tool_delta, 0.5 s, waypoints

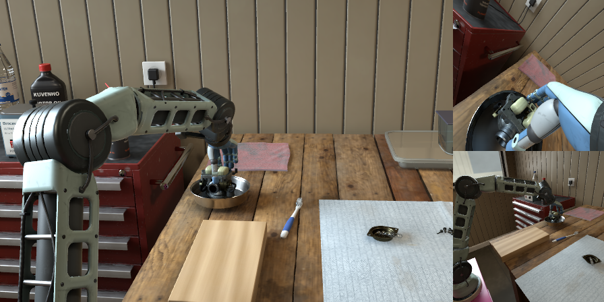R -40 485 1240, 1 100 0, 16 0 99, 78, tips 13 -7 104, 17 82 106, 3 86 105, -11 85 103, -23 84 88. Camera 561, -2 33 94, 100 5 0

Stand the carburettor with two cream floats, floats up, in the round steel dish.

R502488433500500500501t500499501i501503499m500500500r500500500l500502499
